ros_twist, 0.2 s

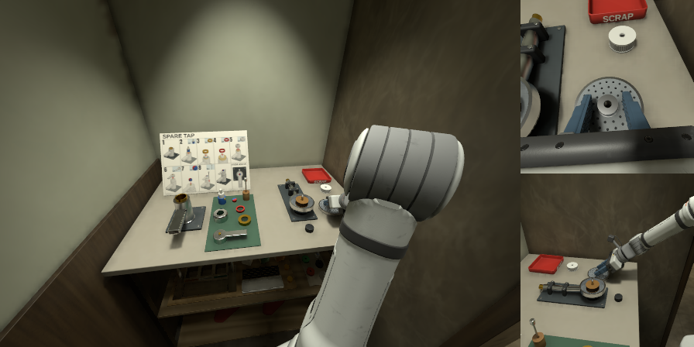R 466 -369 887, 72 -19 -66, -26 -97 -1, 40. Base. Camera 9 119 1369, 82 -29 -49, -34 -94 0

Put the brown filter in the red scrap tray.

twist: {linear: {x: 0.000, y: 0.000, z: 0.000}, angular: {x: 0.00, y: 0.00, z: 0.00}}
gripper: {position: 0.050}
cmd_vel: {linear: {x: 0.000, y: 0.000}, angular: {z: 0.00}}
